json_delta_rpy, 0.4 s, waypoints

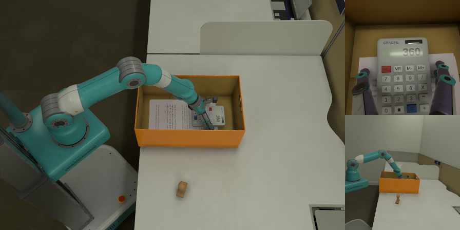R 559 -300 22, 36 -41 -84, -70 -71 4, 106, tips 0 -71 118, 10 69 120, -10 69 120. Camera -31 -682 1247, 34 35 -87, 72 -70 -1

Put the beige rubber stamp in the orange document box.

{"arm": {"position": {"x": -2.1, "y": -1.0, "z": 57.0}, "rotation": {"roll": 0.0, "pitch": 0.0, "yaw": 0.3}, "grip": 0.79, "thumb": {"thumb_x": 0.0, "thumb_y": 22.3, "thumb_z": 4.1}, "index": {"index_x": 0.0, "index_y": -23.6, "index_z": 2.9}, "middle": {"middle_x": 0.0, "middle_y": -16.1, "middle_z": 2.9}}}
